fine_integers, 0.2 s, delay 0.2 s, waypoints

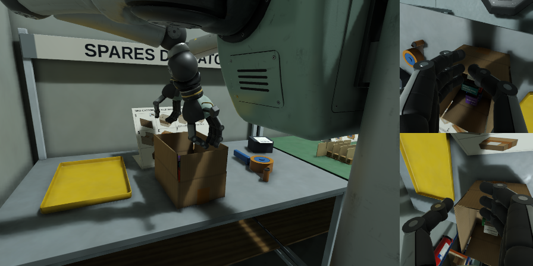R 713 35 1071, -1 38 -93, 1 -93 -38, 40, tips 0 -29 145, 23 28 147, 0 28 147, -23 28 147. L 354 19 1056, 1 -38 -92, 0 92 -38, 4, tips 0 12 145, 23 -11 147, 0 -10 146, -23 -10 146. Base. Camera -180 344 1247, 85 -47 -25, -47 -88 3
71315,3462,107109,-27539,-129,120,3976,0,-2936,14480,2303,2815,14688,0,2810,14657,-2303,2835,14681,35436,1859,105614,-16,30710,-6103,386,0,1167,14483,2303,-1052,14667,0,-990,14619,-2303,-1040,14620,0,0,0

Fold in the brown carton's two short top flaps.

70457,3084,102015,-27482,-111,13,3995,0,-2954,14478,2303,2822,14682,0,2819,14652,-2303,2843,14675,35413,2092,100666,-32,30769,-6116,453,0,1193,14484,2303,-1121,14657,0,-1023,14632,-2303,-1018,14610,12,10,3
